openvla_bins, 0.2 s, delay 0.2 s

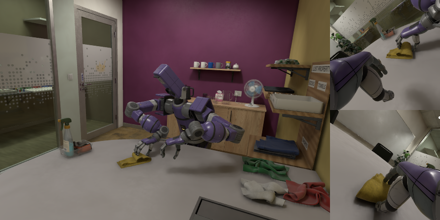R -148 294 1303, -41 90 -11, -65 -38 -66, 58, tips 15 14 124, 21 86 126, 4 87 125, -12 88 122. L 25 257 1131, -22 95 24, 97 24 -9, 47, tips 15 -16 125, 21 -78 126, 4 -78 126, -12 -79 121. Base. Camera 617, 4 -97 -22

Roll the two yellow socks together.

127 129 127 126 128 129 145 127 107 131 128 137 129 128 132 129 128 131 128 128 128 128 128 128 128 123 128 128 128 128 128 128 128 128 128 128 128 128 128 128 128
